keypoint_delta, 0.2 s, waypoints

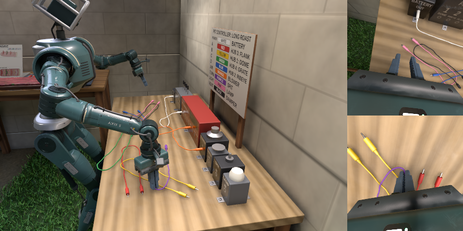R -63 558 667, 7 99 -8, -79 1 -61, 3. L -187 443 1564, 40 91 6, 16 0 -99, 26. Base. Camera 579, 0 40 92, 100 -1 0

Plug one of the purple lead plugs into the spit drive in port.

R500500500511500508489501491 L500500500 B500500500
